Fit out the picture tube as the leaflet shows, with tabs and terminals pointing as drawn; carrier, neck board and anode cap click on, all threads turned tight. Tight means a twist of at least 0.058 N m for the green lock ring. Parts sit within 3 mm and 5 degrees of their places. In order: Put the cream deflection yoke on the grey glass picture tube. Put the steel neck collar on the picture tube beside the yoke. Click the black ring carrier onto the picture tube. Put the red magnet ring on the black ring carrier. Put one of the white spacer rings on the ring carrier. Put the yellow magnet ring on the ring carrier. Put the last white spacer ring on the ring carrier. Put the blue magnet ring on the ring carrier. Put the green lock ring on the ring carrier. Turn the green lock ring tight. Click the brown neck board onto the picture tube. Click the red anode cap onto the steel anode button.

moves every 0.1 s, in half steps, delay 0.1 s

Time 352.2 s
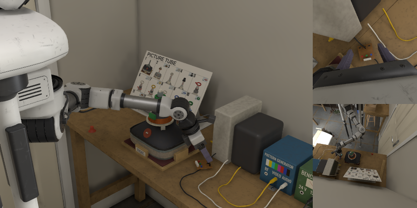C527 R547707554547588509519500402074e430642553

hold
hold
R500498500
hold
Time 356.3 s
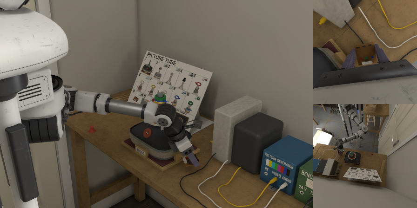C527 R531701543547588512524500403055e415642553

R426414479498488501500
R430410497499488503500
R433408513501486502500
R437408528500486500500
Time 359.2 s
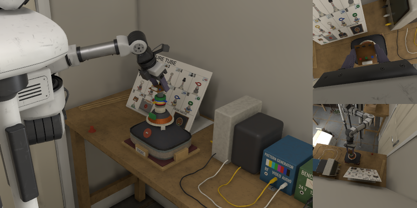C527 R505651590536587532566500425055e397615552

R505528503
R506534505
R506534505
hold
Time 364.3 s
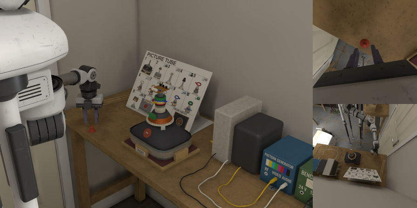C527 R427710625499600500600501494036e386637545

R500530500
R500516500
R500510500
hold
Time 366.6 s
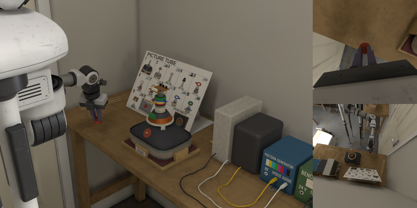C527 R441697610509596528595501468014e367633534

R570472422524524488500
R572474421524524488500
R574478420524524488500
R576480420523524487500
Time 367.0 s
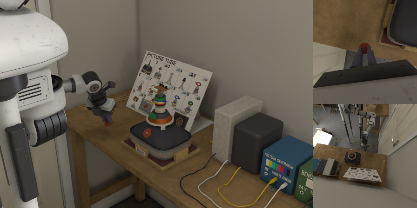C527 R453692596520589540589500455014e362635528

R576480420523524487500
R576482422522524485500
R574486429522524483500
R571490438522526483500
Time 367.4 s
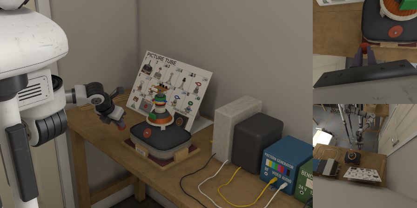C527 R468688580536579549581500441014e361642525

R563496453521526481500
R554500466519524481500
R538502482516518484500
R523504493512512490500
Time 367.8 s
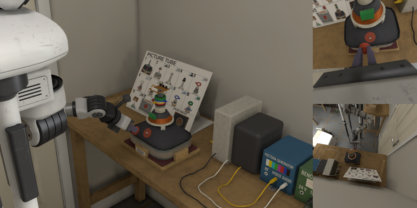C527 R481687571554566552569500428014e361651520

R509504501505508494500
R503502501501504497500
hold
hold
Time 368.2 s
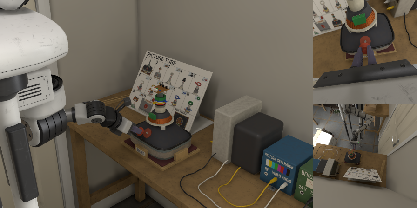C527 R482688571559562552566500425014e360652519

hold
R516508512
R529516520
R532520521
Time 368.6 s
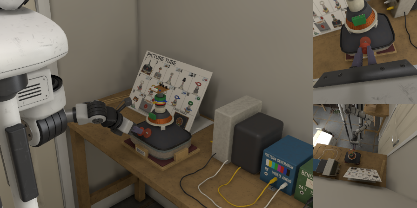C527 R486690573559563551566500425014e363653521

R522516518
R516514516
R514512512
R512514513
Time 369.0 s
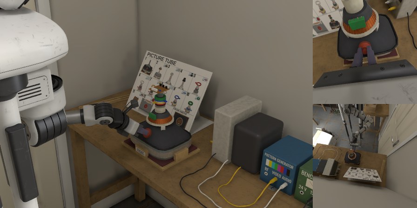C527 R489692576559563552566500425014e367656524

R512512511
R517518516
R521522519
hold
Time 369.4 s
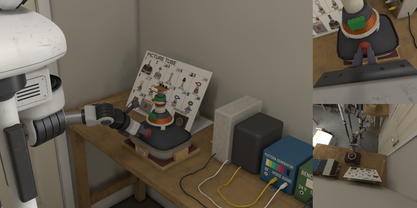C527 R490692576559563552566500425014e368656525

hold
R512514513
R506508506e503498503
R501502502
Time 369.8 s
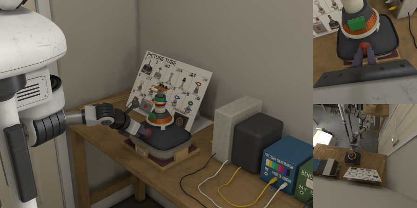C527 R490692576559563552566500425014e367656524

R497498499
hold
R499496498
hold
hold
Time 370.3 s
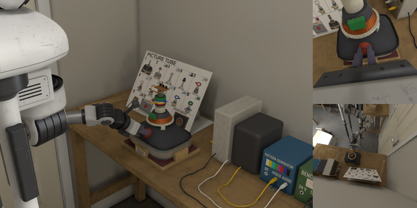C527 R490692576559563551566500425014e367655524

R497496499500500500522
hold
hold
hold
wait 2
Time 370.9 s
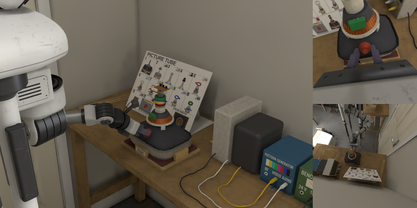C527 R489692576559563552566500425036e367655524

hold
hold
R483482484
R467464468
R451452459497498503500
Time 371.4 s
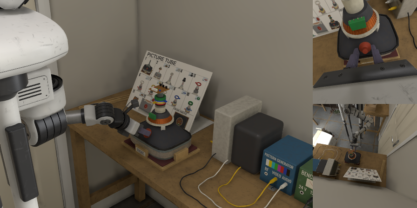C527 R487690574559563551566500425036e363653522

R451452457492500509534e460442485
R460464464489500512500e470436499
R474478477489500512500e487444511
R488490489492500509500
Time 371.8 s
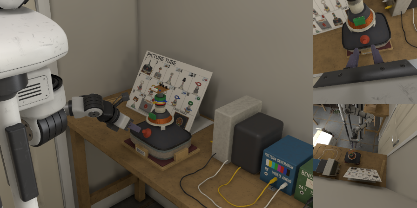C527 R478681566555568548566500425045e357642520

hold
hold
hold
hold
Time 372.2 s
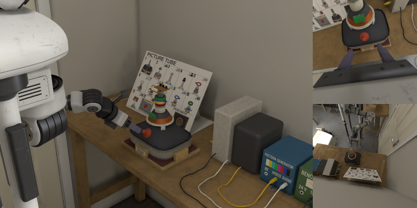C527 R477681565553571547566500425070e357640522

hold
hold
hold
hold
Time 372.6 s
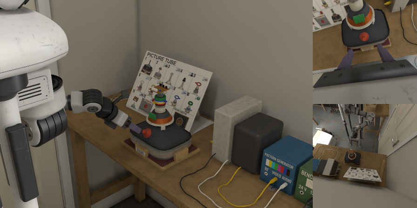C527 R478681566553571547566500425070e357640522

hold
hold
hold
hold
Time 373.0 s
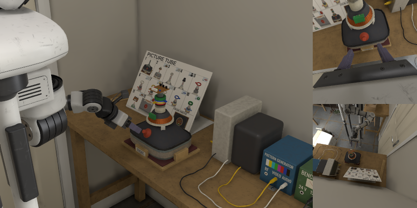C527 R478681566553571547566500425070e357640522

done
